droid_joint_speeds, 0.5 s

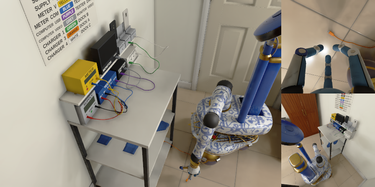R joints -69 84 -5 88 30 9 151, 246 377 111, 1 0 -100, -39 -92 0, 30, tips 0 -23 147, 20 12 147, -20 11 147. Torso joints 116. Base. Camera 467 1266 1749, 11 -73 -67, -99 -11 -4

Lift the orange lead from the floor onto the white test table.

[0.07, 0.39, -0.07, -0.49, 0.08, 0.11, 0.06, 0.79, 0.000, 0.000, 0.000, 0.000, 0.000, 0.000, 0.000, 0.000, 0.000, 0.000, 0.000, 0.000, 0.000]
